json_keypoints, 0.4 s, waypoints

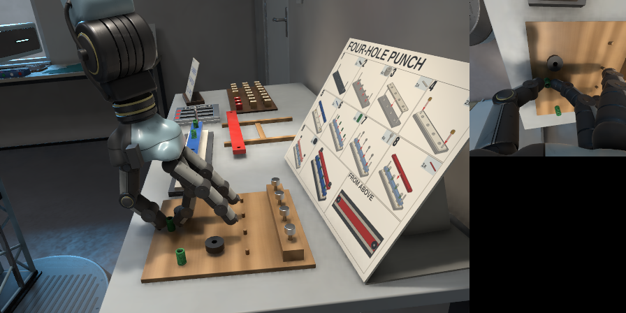R 613 -298 37, 11 0 -99, 99 0 11, 9, tips 0 -18 176, 30 107 171, 0 15 178, -30 106 170. Base. Camera 768 -801 360, -7 91 -40, 100 4 -8
{"arm": {"points": [599.8, -297.8, 156.6, 598.9, -297.8, 35.8, 627.6, -297.7, 39.0], "thumb": [0.0, -17.6, 175.7], "index": [30.3, 107.1, 170.7], "middle": [0.0, 14.5, 178.0], "ring": [-30.3, 106.3, 170.5]}, "base": [0.0, 0.0, 0.000]}

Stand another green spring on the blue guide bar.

{"arm": {"points": [600.1, -298.2, 172.2, 603.6, -298.2, 51.8, 623.5, -298.1, 54.0], "thumb": [0.0, -12.7, 174.3], "index": [30.3, 105.2, 172.0], "middle": [0.0, 6.1, 175.0], "ring": [-30.3, 97.1, 175.2]}}
